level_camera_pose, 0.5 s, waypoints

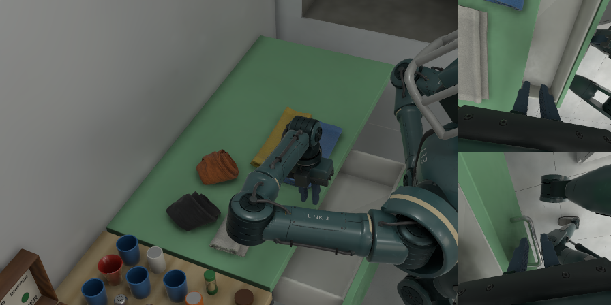R 325 1452 1194, -11 99 6, 88 13 -46, 23. L 89 1265 1170, 5 100 -3, 90 -6 -44, 18. Base. Camera 2174, -6 68 73, 100 8 0
R581863549489599506588513454023 L522816543505600497590494456018 B500500500

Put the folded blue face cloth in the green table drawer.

R579847552500600500589500453023 L522816543505600497590494456019
